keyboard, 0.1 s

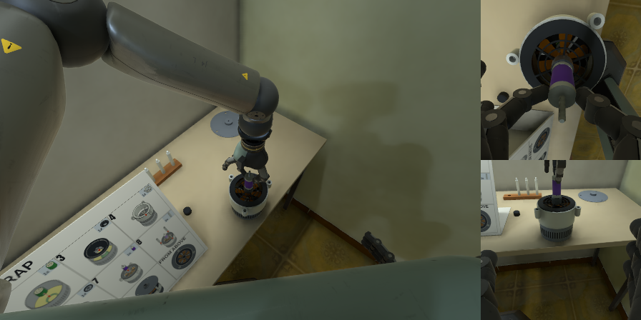R 260 549 86, -64 23 73, 73 -10 67, 126, tips 0 -75 145, 23 74 147, 0 74 147, -23 74 147. L 26 563 336, -3 100 -1, 79 1 -61, 23, tips 0 23 144, 23 -78 145, 0 -18 146, -23 -78 145. Base. Camera 776, 0 82 57, 100 0 0

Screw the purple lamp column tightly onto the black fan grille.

L> e10 x15
